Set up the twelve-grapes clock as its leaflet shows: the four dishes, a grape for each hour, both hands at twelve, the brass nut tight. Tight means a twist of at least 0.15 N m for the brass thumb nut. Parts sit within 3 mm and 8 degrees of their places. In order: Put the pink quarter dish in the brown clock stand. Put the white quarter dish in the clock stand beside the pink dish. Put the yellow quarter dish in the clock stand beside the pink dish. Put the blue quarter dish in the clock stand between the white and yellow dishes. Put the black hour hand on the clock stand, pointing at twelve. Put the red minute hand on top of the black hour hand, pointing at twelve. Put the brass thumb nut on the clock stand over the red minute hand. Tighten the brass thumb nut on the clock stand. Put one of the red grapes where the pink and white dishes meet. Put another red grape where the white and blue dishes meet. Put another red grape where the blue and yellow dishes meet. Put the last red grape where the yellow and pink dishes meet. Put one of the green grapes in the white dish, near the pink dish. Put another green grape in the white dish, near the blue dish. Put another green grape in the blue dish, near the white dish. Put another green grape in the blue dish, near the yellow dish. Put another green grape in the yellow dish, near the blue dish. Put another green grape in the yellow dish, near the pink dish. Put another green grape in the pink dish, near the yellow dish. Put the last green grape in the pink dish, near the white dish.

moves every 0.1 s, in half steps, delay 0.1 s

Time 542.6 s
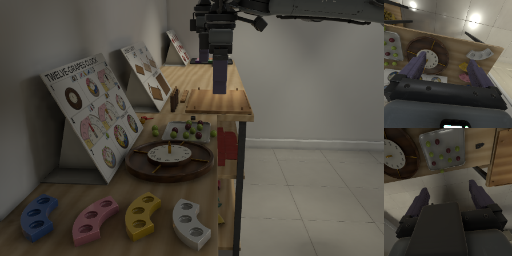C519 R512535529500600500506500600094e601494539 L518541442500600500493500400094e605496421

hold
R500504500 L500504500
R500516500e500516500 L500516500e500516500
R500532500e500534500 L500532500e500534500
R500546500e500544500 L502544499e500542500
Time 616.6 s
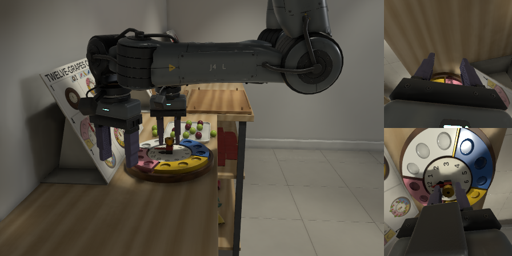C519 R486585467501600500599499515034e564522506 L464573410500600500412500547059e550519395

R500500500500384500500
R500500500500384500500
R499500498499384498500
R500500500499386498500
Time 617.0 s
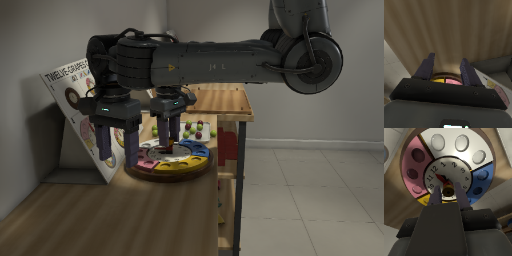C519 R486585467500600500550500586034e567522507 L464573410500600500412500547059e550519395

R500500500500386500500
R500500500500384500500
R500500500500384500500
R500498500499384498500
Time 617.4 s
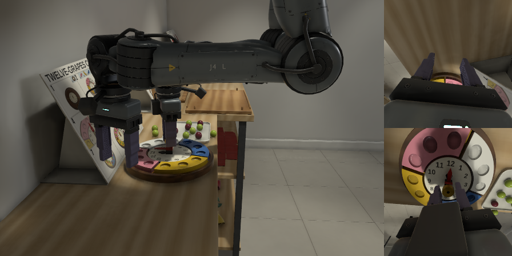C519 R486585467500600500465500594034e567522507 L464573410500600500412500547059e550519395

R500500500499384498500
R499500498500384500500
R500500500500386500500e474498494
R500500500499386498500
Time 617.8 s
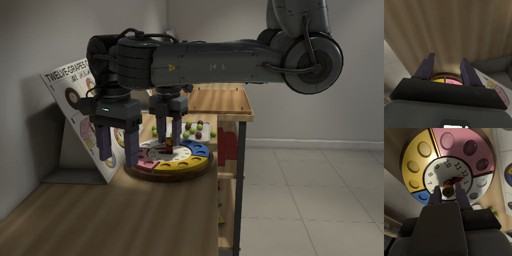C519 R486585467500600500405500531034e564522506 L464573410500600500412500547059e550519395

R498500501499384498500
R500500500500384500500
R500500500500384500500e480498499
R500500500500384500500e492500497
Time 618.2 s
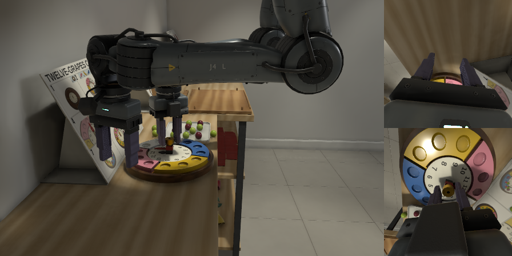C519 R486585467500600500416500446034e558522505 L464573410500600500412500547059e550518395

R502500499500386500500e500500497
R500500500500384500500e500500497
R500500500500384500500e502498499
R500500500500384500500e500498500
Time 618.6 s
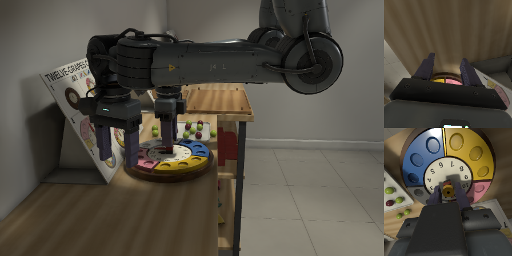C519 R486585467500600500489500401034e557522505 L464573410500600500412500547059e550519395

R500500500500392500500e500498500
R500500500500432500500
hold
hold
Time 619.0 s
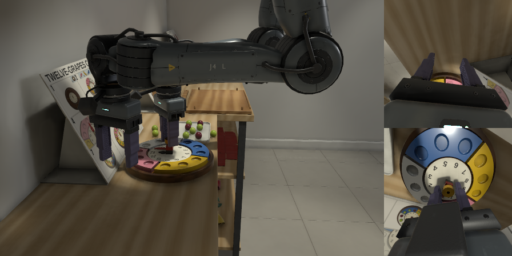C519 R486585467500600500550500413034e556522505 L464573410500600500412500547059e550518395

hold
R500500500500500500487
hold
hold
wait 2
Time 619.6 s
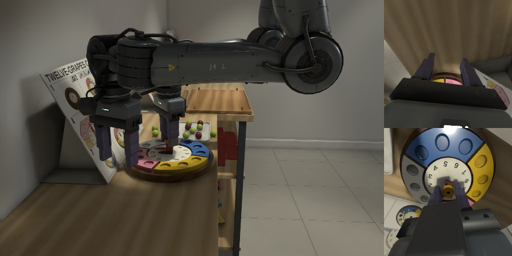C519 R486585467500600500550500413026e556522505 L464573410500600500412500547059e550518395

R500500500500500500494
R500500500500528500500
R500500500500574500500
R500500500500606500500
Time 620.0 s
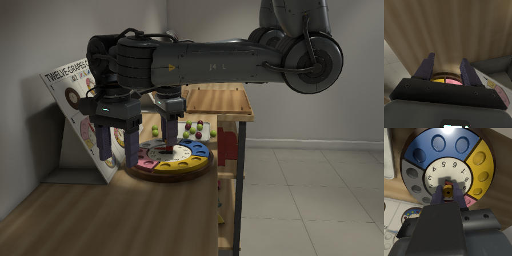C519 R486585467500600500535500406024e557522505 L464573410500600500412500547059e550518395

R498500501500616500500
R498500501500616500500
R498500501500616500500
R498500501500616500500
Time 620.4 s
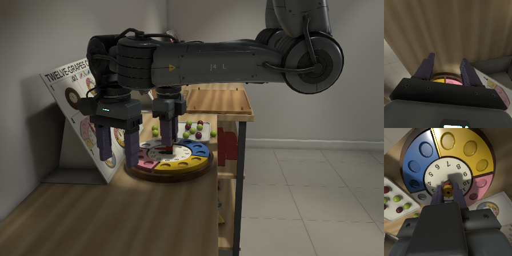C519 R486585467500600500450500413024e563522505 L464573410500600500412500547059e550518395

R498500501500616500500
R498500501500616500500
R498500501500616500500
R498500501500616500500
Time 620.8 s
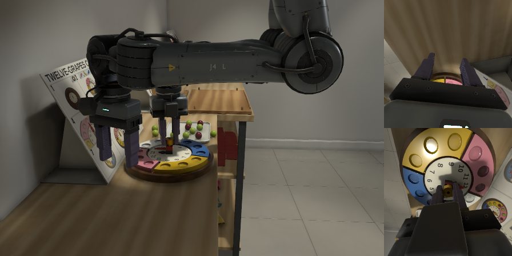C519 R486585467500600500401500484024e566522506 L464573410500600500412500547059e550518395

R500500503500614500500
R500500503500614500500
R501500502500616500500
R501500502500616500500
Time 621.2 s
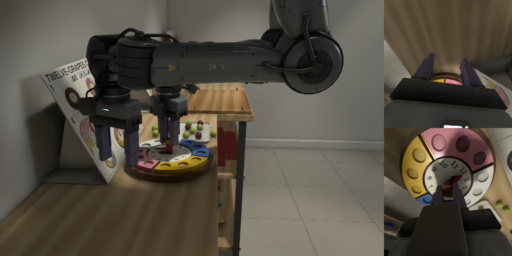C519 R486585467500600500425500566024e567522507 L464573410500600500412500547059e550519395

R501500502500616500500
R501500502500616500500
R501500502499616498500
R501500502499616498500
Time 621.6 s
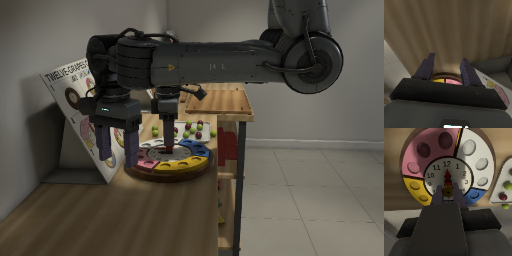C519 R486585467500600500505500600024e566522506 L464572410500600500412500547059e550518395

R500500500500616500500e479500481
R500500500500616500500
R500500500500616500500
R500500500500616500500
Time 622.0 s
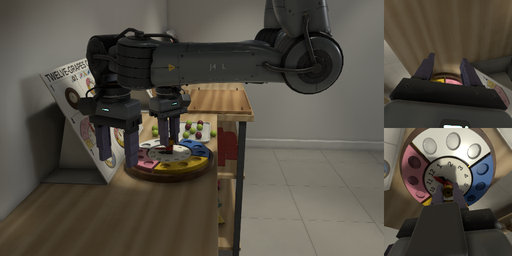C519 R486585467500600500581500559024e562522503 L464573410500600500412500547059e550519395

R500500500500616500500e487498482
R500500500500614500500e494498490
R500500500500616500500e499500496
R500500500500616500500e499500498
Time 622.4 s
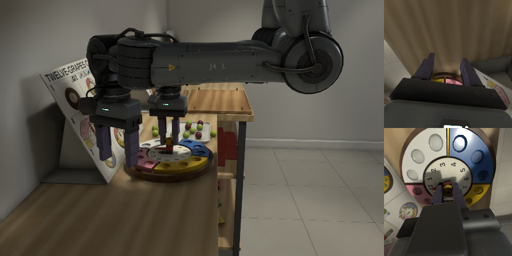C519 R486585467500600500597500475024e559522500 L464573410500600500412500547059e550518395

R500500500500616500500e500500500
R500500500500616500500e500500500
R500500500500616500500e499500498
R500500500500590500500e499500498
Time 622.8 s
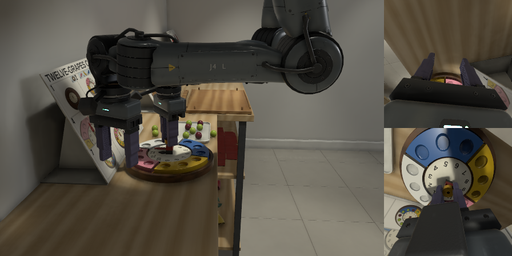C519 R486585467500600500542500409024e559522499 L464573410500600500412500547059e550518395

R500500500500544500500
hold
hold
R498500501500498500515
R498500501500498500510
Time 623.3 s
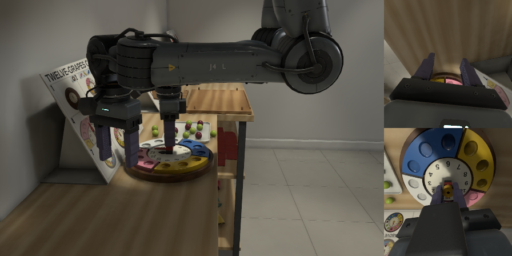C519 R486585467500600500512500401024e559522499 L464573410500600500412500547059e550519395

hold
hold
hold
hold
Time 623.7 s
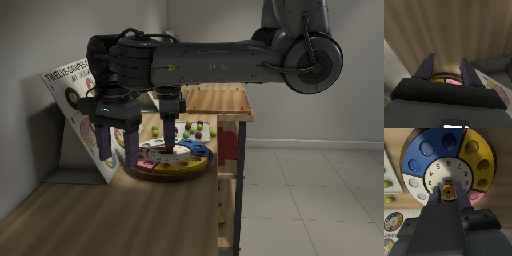C519 R486585467500600500513500401034e559522499 L464573410500600500412500547059e550519395

R502500499500494500500
R502500499500454500500
R500500500500412500500
R500500500500394500500
